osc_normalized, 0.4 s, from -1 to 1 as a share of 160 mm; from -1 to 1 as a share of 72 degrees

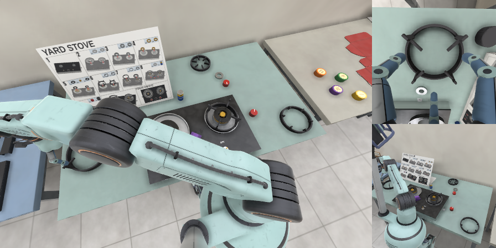R 313 590 106, 0 -2 -100, 87 -50 1, 124, tips 0 -70 147, 61 35 147, -60 35 147. Base. Head -17 66. Camera 32 193 664, 39 -12 -91, -29 -96 0

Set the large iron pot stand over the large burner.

[-0.001, 0.022, -0.088, 0.000, 0.000, 0.000, -0.75, 0.000, 0.000, 0.000, 0.000, 0.000, 0.000, 0.000, 0.000, 0.000, 0.000, 0.000, 0.000, 0.000, 0.000]
